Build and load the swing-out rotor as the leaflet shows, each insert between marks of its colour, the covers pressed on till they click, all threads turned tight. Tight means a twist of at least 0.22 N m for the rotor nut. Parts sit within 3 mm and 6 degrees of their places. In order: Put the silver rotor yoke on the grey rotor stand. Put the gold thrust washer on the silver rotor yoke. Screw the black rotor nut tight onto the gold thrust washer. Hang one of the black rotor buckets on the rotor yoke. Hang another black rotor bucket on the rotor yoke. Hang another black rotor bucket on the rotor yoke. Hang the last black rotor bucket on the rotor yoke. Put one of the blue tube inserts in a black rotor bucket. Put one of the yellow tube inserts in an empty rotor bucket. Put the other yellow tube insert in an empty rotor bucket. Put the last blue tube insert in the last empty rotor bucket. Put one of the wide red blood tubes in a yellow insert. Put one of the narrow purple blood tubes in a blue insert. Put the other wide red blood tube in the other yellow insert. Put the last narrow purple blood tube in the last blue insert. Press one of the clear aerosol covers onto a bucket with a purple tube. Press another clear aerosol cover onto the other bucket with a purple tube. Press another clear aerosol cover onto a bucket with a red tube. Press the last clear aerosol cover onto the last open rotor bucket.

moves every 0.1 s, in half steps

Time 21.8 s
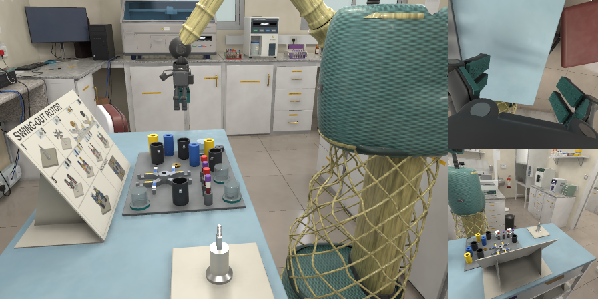C521 R458586589500600500500500600112e535437602

hold
B500500504
B499500514
B497500529
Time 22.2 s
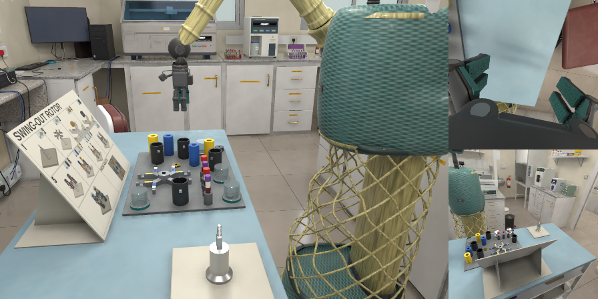C521 R457586584500600500497500600112e535437601

R501500496 B496500542
R502498494 B495500554
R501500496 B494500563
R499500497 B493500570
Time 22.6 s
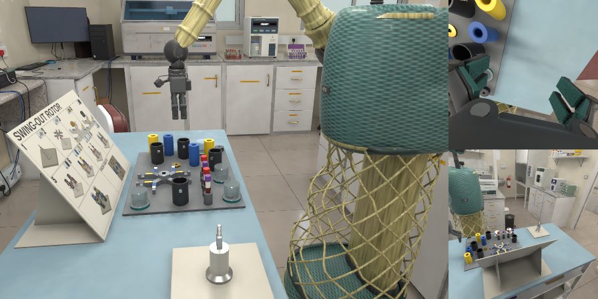C521 R459586553500600500481500598112e532437584

B493500575
R501498498 B493500575
B493500573
B494500567
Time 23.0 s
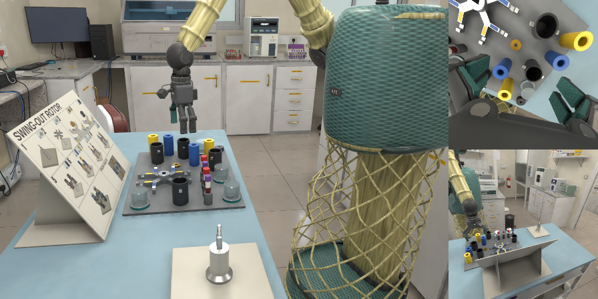C521 R468586513500600500460500592112e533438560

B495500560
B495500548
B496500536
R499500504 B498500522
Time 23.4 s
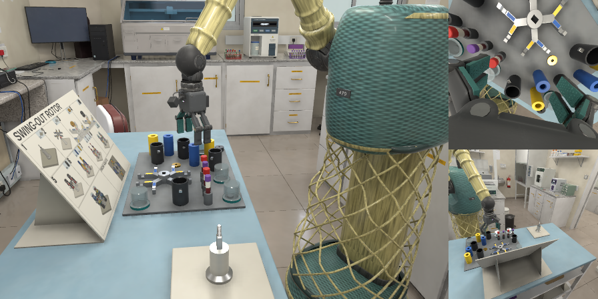C521 R478585491500600500448500585112e537438544

B499500510
R498500503 B500500509
B500500521
B500500535
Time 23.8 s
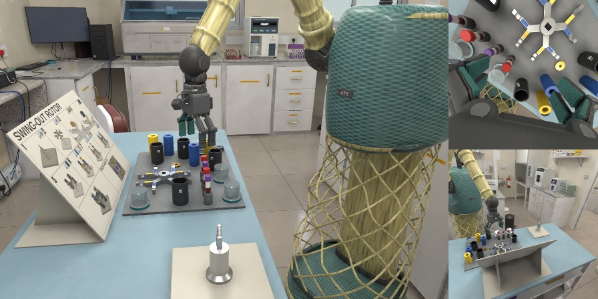C521 R481585484500600500444500583112e538437540

R503500495 B500500548
R503500495 B500500558
B500500566
R501500498 B500500572
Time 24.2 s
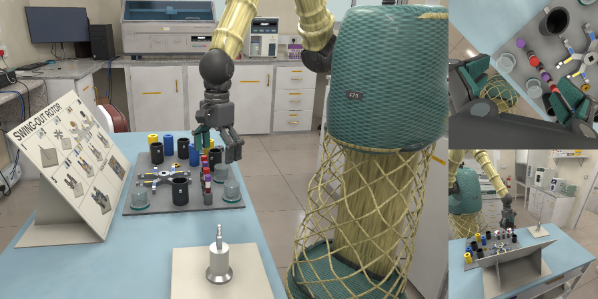C521 R499586454500600500430500571112e544437521

B500500575
B500500575
B500500572
R502498501 B500500565
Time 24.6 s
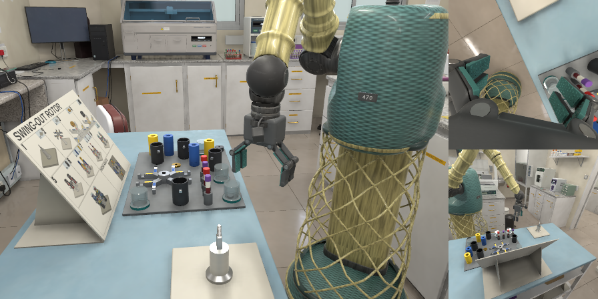C521 R523586427500600500417500556112e556438499

B500500558
B500500547
R499500502 B500500535
R496500502 B500500521
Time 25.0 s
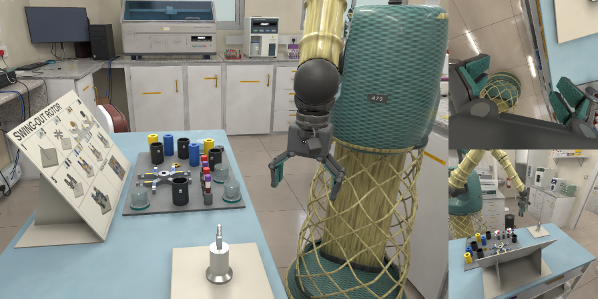C521 R545586410500600500410500543112e566438487

hold
R495498504
R498498503
hold
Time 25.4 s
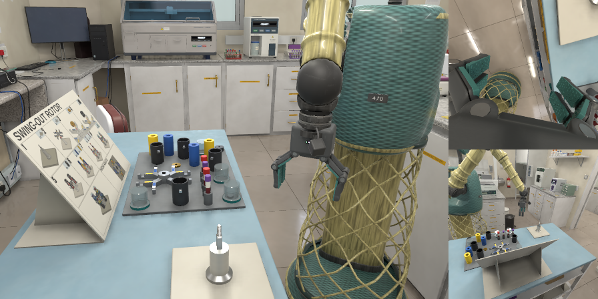C521 R545585410500600500410500543112e567437486

hold
R493488507
R479478517500498500460
R455470535500496500460
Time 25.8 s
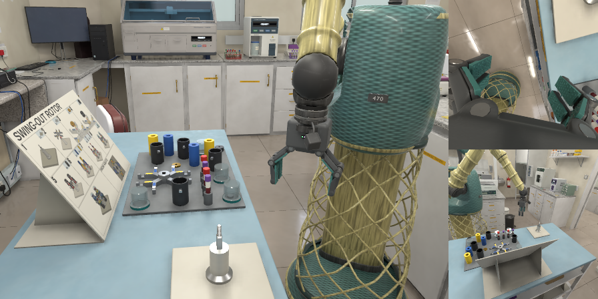C521 R542582412500600500409500542100e565436488

R435472550500494500461
R420478562500492500500
R414484567500492500500
R413488569502492501500
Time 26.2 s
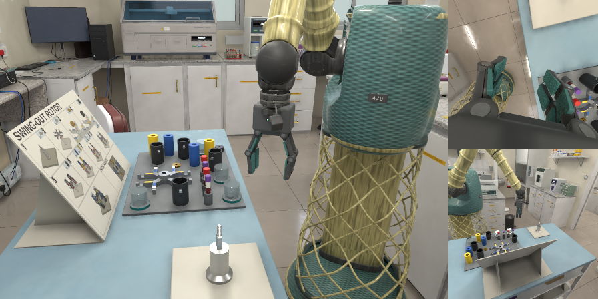C521 R525578426500600499407500537070e554431499

R414490567502492501500
R411492568502492501500
R409496571503492499500
R410498572500492500500
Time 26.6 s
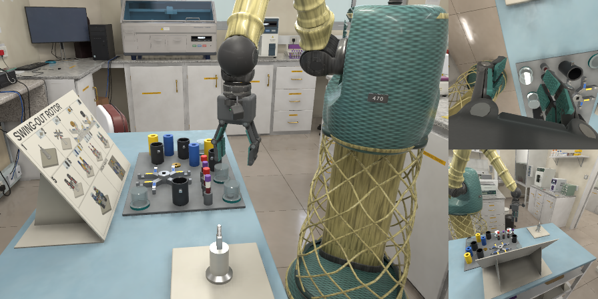C521 R508577438500600500405500531070e540429510

R413500569500492500500
R413500569502490501500
R411500568502490501500
R410500569502492501500
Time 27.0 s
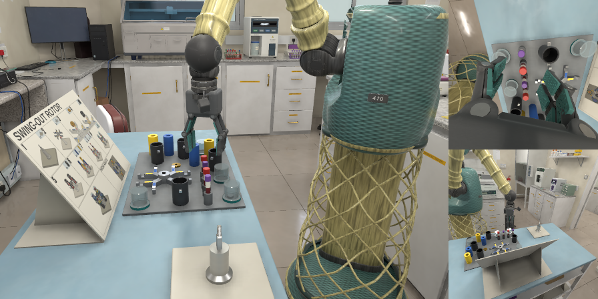C521 R486577455501600500403501524070e527429523

R410502569502492501500
R413502569502492501500
R414504567502492501500
R419506563502492501500
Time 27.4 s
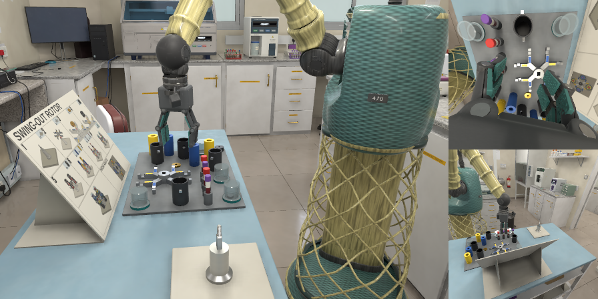C521 R467578470501600501402501518070e515432535

R426508556501494503500
R445508542499496502500
R465508527500496500500
R484504513502498501500
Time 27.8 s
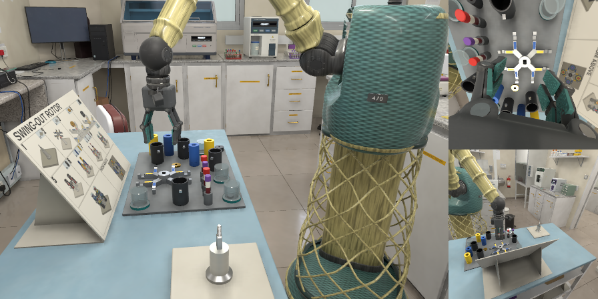C521 R456580478501600500401501515070e508436543

hold
hold
hold
R502500501
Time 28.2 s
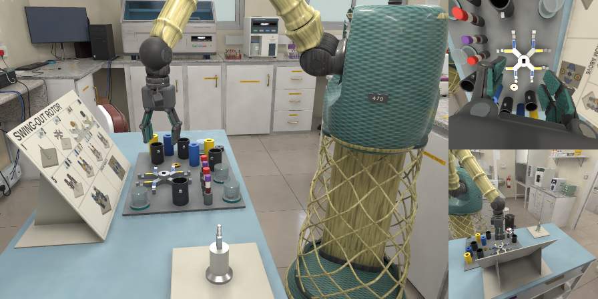C521 R456580478500600501401500515070e508436542

hold
R502500497
hold
hold
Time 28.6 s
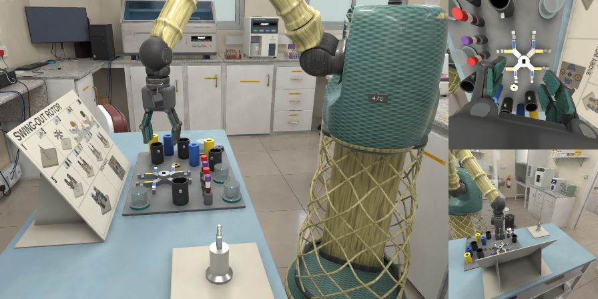C521 R456580478500600501401500515070e508436542

hold
R500508500500498500484
R500520500
R500542500499498502500
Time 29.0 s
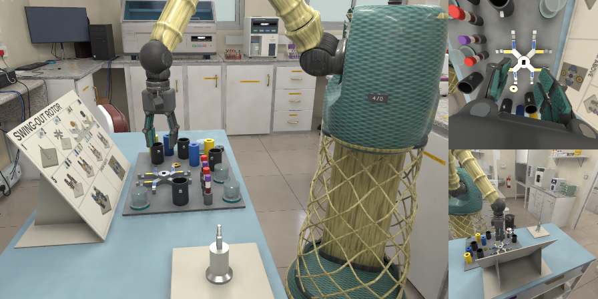C521 R456583478500600501401500514054e507437541

R500558500
R502568501
R501566503
R501550503
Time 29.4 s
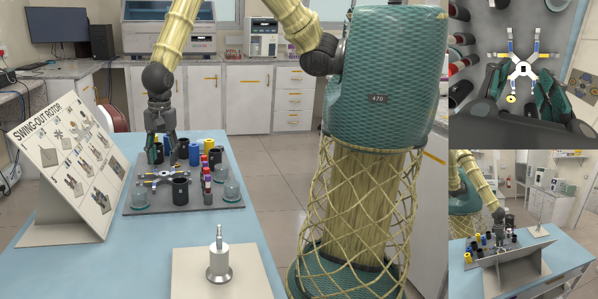C521 R455597478500600501401500513054e502443535

R501532503
R502514501
R504504498
hold
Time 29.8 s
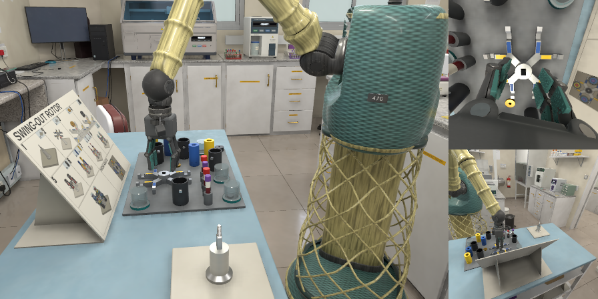C521 R456600478499600500401499513054e501446533

hold
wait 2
R502498501
R501496503
hold
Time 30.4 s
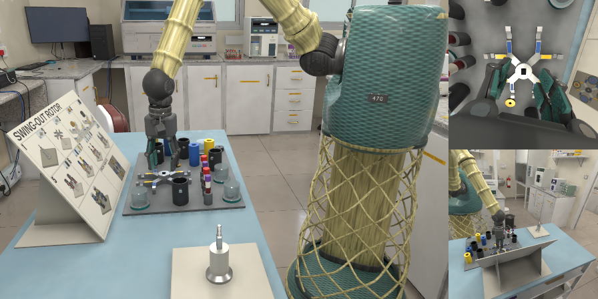C521 R456600478499600500401499513054e501446534

R500498500
hold
hold
R500508500
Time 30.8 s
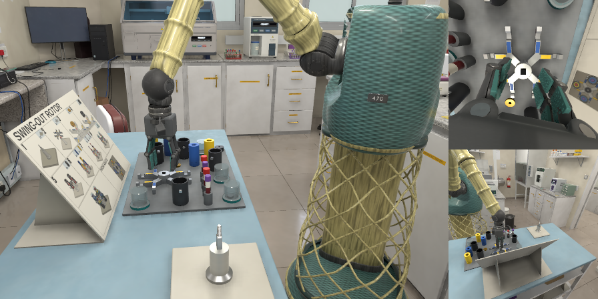C521 R455600478499600500401499513054e501446534

R500518500
R499524502501500498500
R500524500e483518500
R503520499e487514501
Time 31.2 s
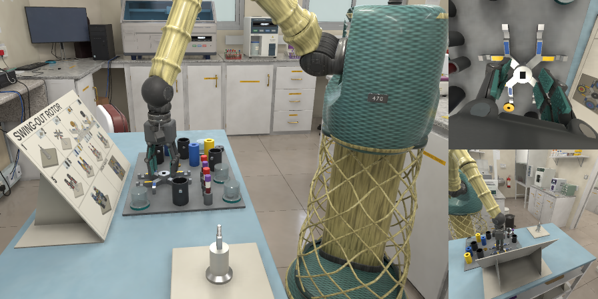C521 R455605478500600501401500513054e498449532

R503514499e492510497
Re497504498
R501500498
R500500500499500502460
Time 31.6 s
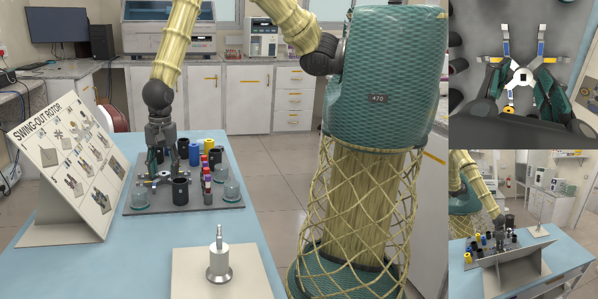C521 R455607478500600501401500513054e497450532

R500500500500500500460
R502498501500500500460
R500498500500500500466
hold
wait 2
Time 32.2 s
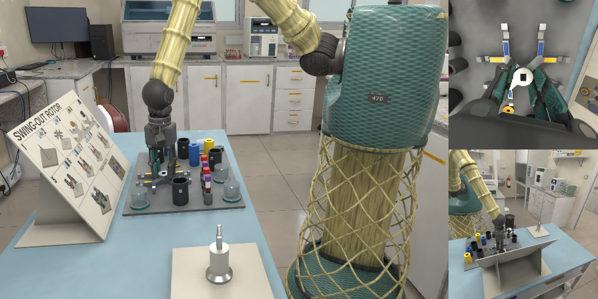C521 R455607478500600501401500513034e497450532

hold
R501482498
R501464498
R503434499
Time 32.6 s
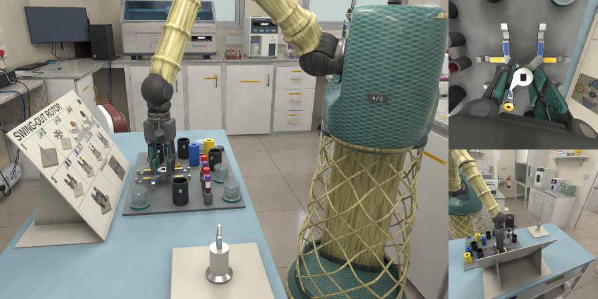C521 R455602478500600501401500513034e498448533

R505412496
R511398481
R516400465
R524410444
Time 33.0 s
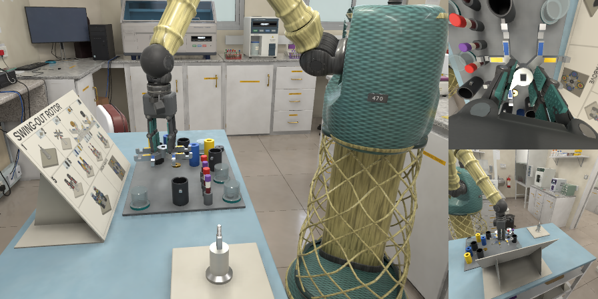C521 R457582473500600500401500513034e506438539

R529424428
R537446414500502500500
R540468404
R541484400
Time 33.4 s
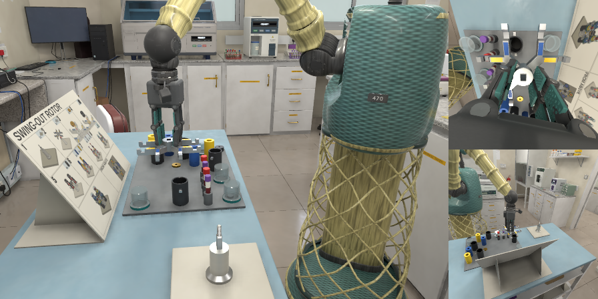C521 R464572457500600501401500514034e514435531

R544494399
R544498399
R545498398
R545496398
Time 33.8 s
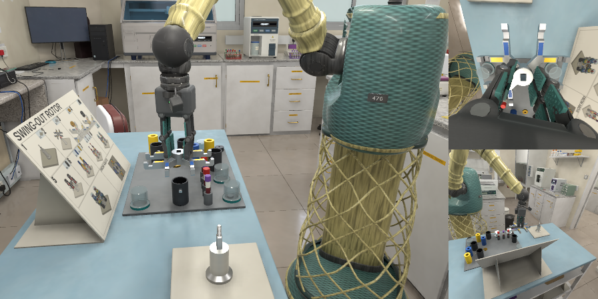C521 R475572433500600501401500514034e520438516

R545498398498502499500
R544498399
R542498398
R542498398
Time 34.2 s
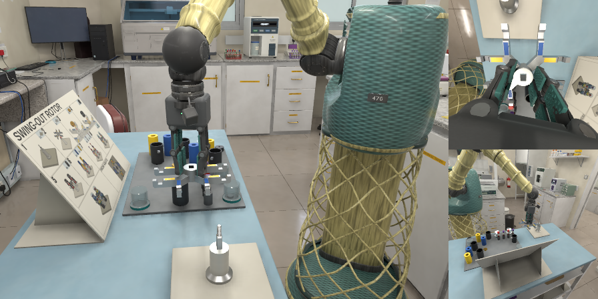C521 R484572411501600501401501515034e525444501

R544498399499502502500
R544498399
R543498401
R541504407
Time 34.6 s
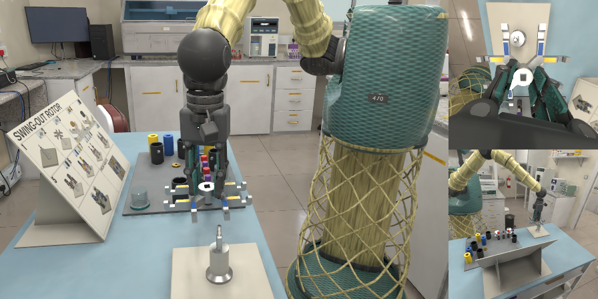C521 R494572389500600501401500516034e532453486

R536508418
R526510440
R516510462
R508506484
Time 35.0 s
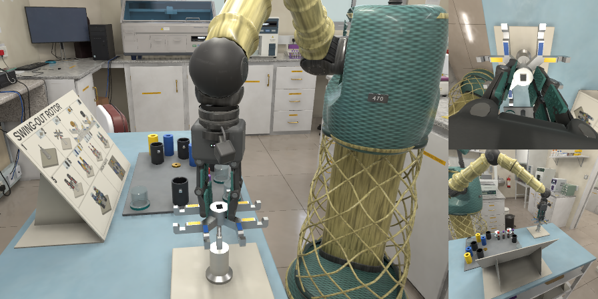C521 R499575377500600501401500516034e536461477

hold
hold
hold
R500498500
R499500502500502500500
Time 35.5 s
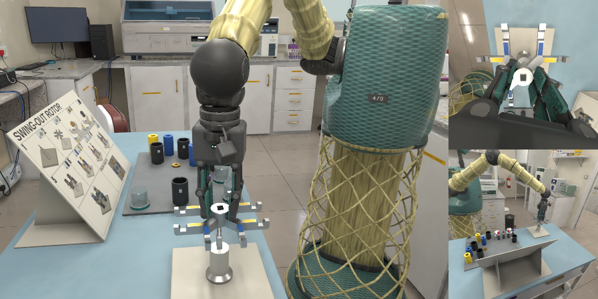C521 R499575377500600501401500516034e536462476

R499504504
R499506504
R499508502
R500508500
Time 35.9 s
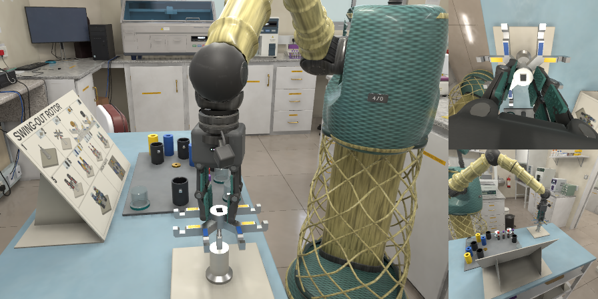C521 R498576378500600501401500517034e536462476

R500508500
R502508501
R502508501
R502508501
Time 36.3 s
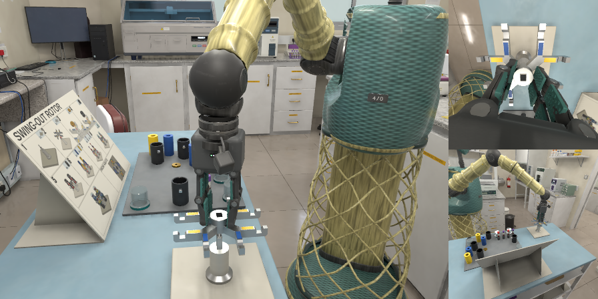C521 R498579378500600501401500517034e536464476

R502508501
R503508499
R503506499
R501506498
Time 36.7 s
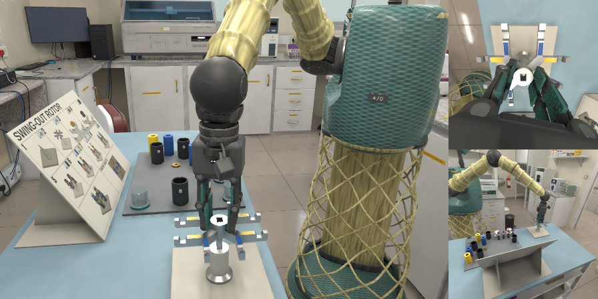C521 R499581378500600501401500517034e536465475

R500508500
R502508501
R502508501
R503508499
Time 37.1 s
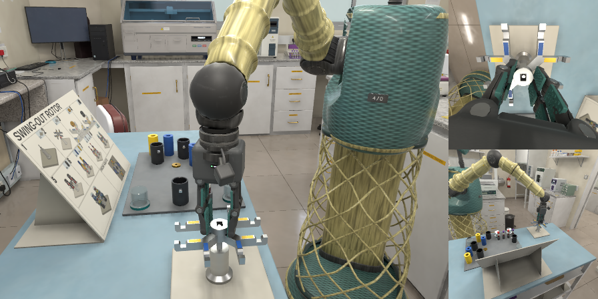C521 R498583378500600501401500517034e535466474

R502508501
R502508501498500499500
R502508501
R502508501500500500500
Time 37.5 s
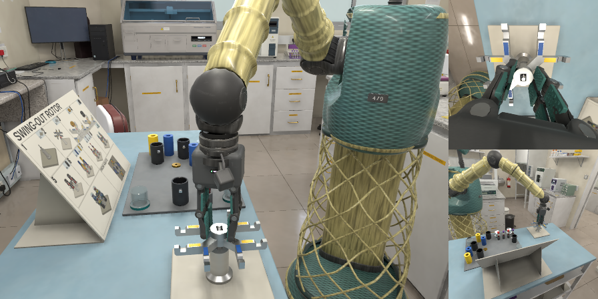C521 R498586378501600500401501517034e535467474

R503510499
R503508499
R502508501
R502506501
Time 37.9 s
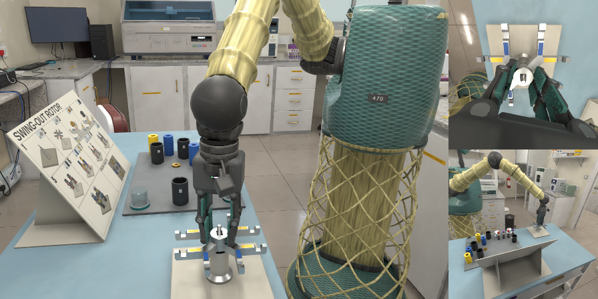C521 R498588378500600500401500517034e535468473

R503506499
R503504499
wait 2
R500498500
hold
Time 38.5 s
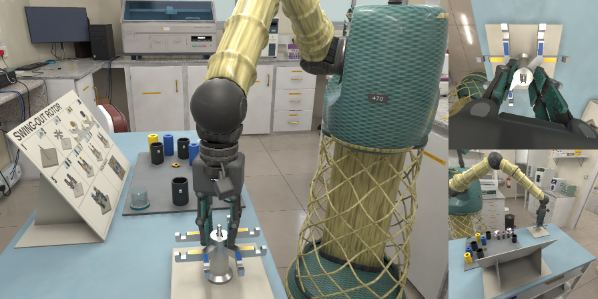C521 R498589377500600500401500517034e535469473

hold
hold
R502500501500500500514
hold
hold
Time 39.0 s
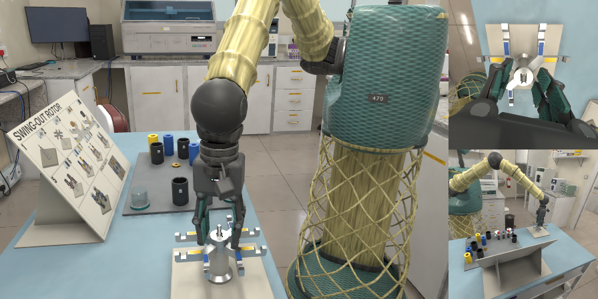C521 R499589378500600500401500517048e535469473

hold
R500492500
R501478498
R501460503
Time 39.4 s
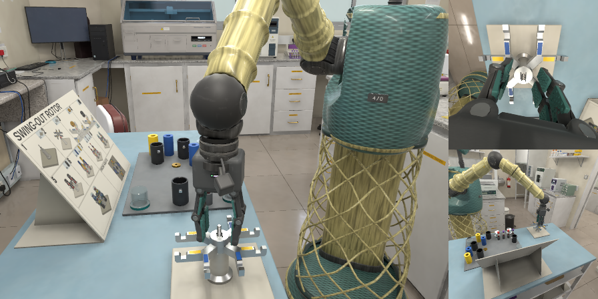C521 R498586377500600500401500517048e535468473

R497440515500504500500
R491436538500510500494
R481450567500516500500
R473470593500520500500
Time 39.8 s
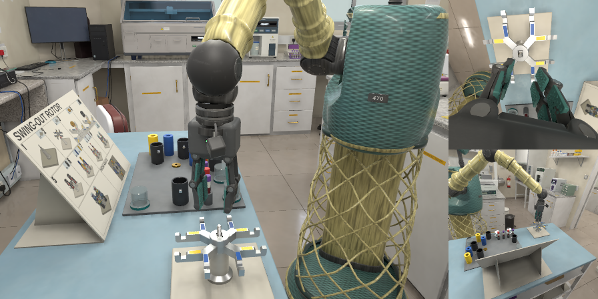C521 R496575388500600500403500525042e535457481

R469486602501522498500
R471494604501524498500
R472498602502524501500
R471498604502524501500
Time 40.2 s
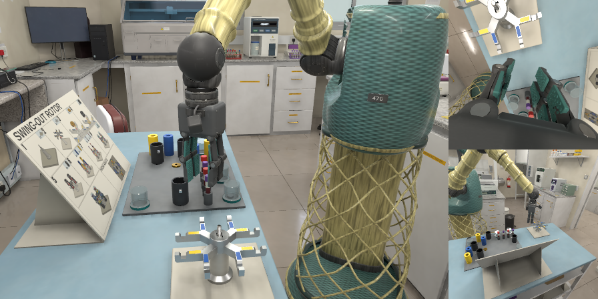C521 R489574410500600499409500542042e534445494

R471498604503522499500
R469500602503522499500
R469500602502524501500
R472498602502524501500
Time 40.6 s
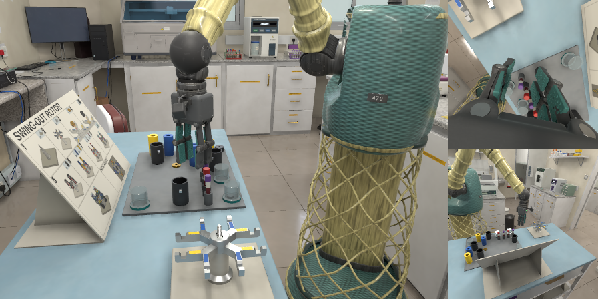C521 R482574432500600500418500557042e532437505

R472498602500524500500
R471500604501522498500
R471500604503522499500
R471500604502524501500
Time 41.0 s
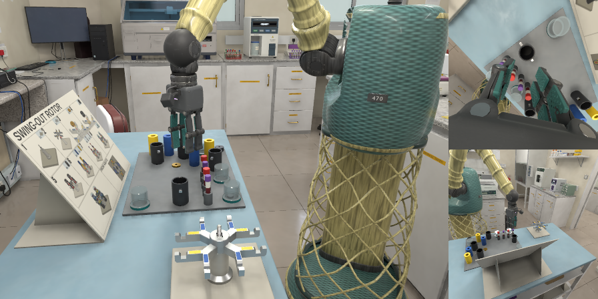C521 R476574455500600499429501570042e530431517

R472500602502524501500
R472504602503522499500
R471510601502522501500
R471516601502524501500
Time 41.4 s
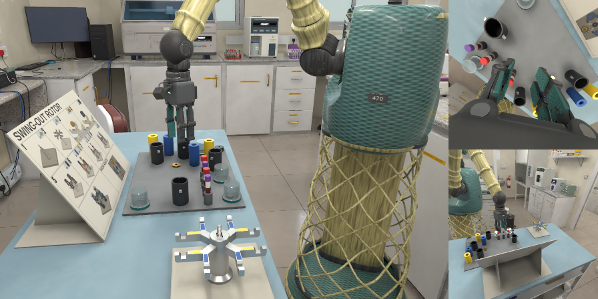C521 R469576477500600499442501582042e528427527

R472522599502524501500
R473530597503522499500
R473540593502520501500
R476548585502518501500
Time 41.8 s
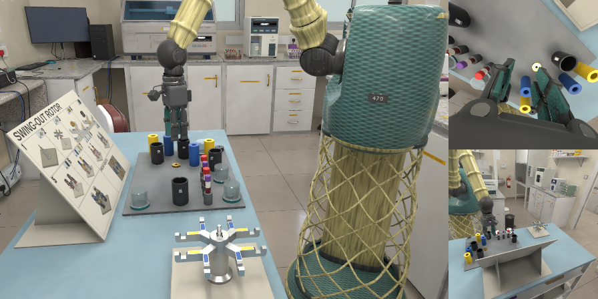C521 R463583497500600500456500590042e522427534

R481558571502516501500
R485558550502512501500
R494548527500506500500
R498532511500502500500
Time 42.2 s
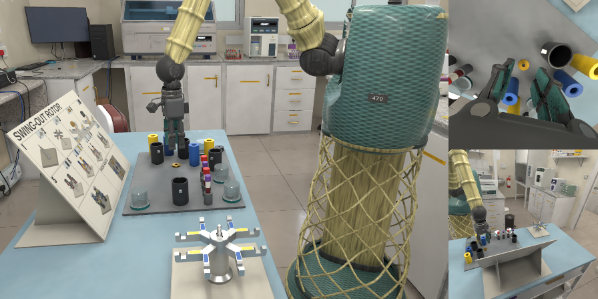C521 R460595506501600500463501593042e514433536

R501514503
hold
R503498499
hold
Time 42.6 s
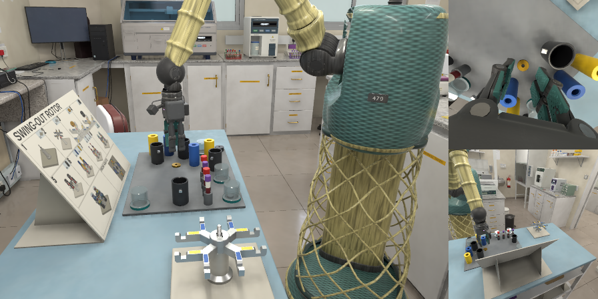C521 R460596507500600500463500593042e513434535

R502504501
R504516501
R506530499
R503544499
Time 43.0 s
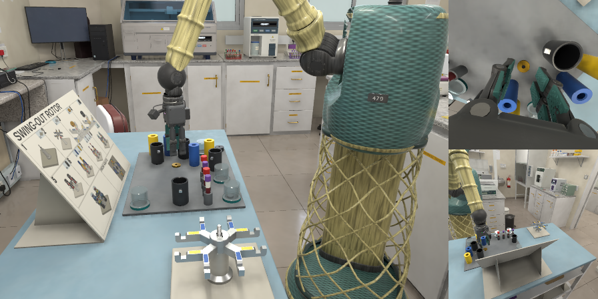C521 R461600507500600500463500593042e511436534

R500550500
R502546501
R503534499
R503522499
